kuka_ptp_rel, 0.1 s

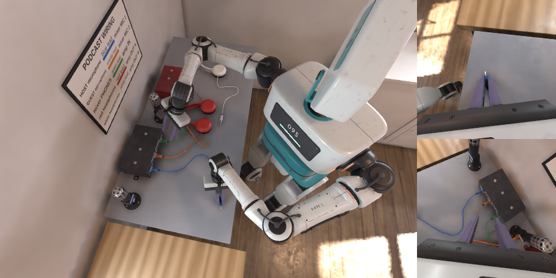R joints 70 68 -60 120 -108 94 39, 466 -330 997, 33 -7 -94, 12 -99 12, 46. L joints 76 -2 -103 84 -112 97 154, 410 3 816, 15 33 -93, 90 -43 -1, 11. Torso joints 382. Base. Camera 553 160 1854, -22 -39 -89, -85 52 -1

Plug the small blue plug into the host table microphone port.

L: GRIP(0.4)
